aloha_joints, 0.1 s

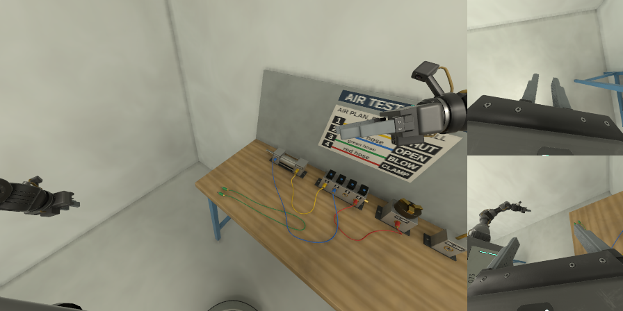R joints 77 59 -31 123 -66 29 -57, 455 -200 547, 21 88 -44, 82 -40 -41, 110. L joints 90 92 -114 92 -43 -12 -64, 407 713 150, 38 21 -90, 49 -87 1, 26. Torso joints 892. Base. Camera 133 11 736, 75 8 -66, 11 -99 0
[1.574, 1.605, -1.993, 1.603, -0.750, -0.217, -1.113, 0.24, 1.345, 1.036, -0.549, 2.139, -1.146, 0.505, -0.988, 1.00, 0.892, 0.000, 0.000, 0.000]

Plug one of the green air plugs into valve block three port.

[1.574, 1.604, -1.992, 1.605, -0.752, -0.221, -1.111, 0.24, 1.343, 1.040, -0.547, 2.138, -1.145, 0.508, -0.990, 1.00, 0.892, 0.000, 0.000, 0.068]
